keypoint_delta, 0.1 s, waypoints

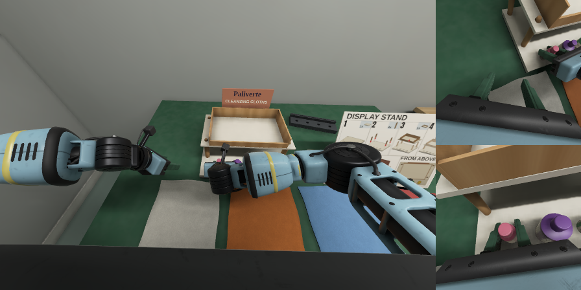R 5 518 362, -2 68 73, 100 0 3, 27. L -176 438 312, 32 82 48, 83 0 -56, 57. Base. Camera 1372, 0 74 67, 100 0 0

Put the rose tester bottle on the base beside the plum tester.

R500500500481500500519500501 L501501500499499501498499499 B500500500
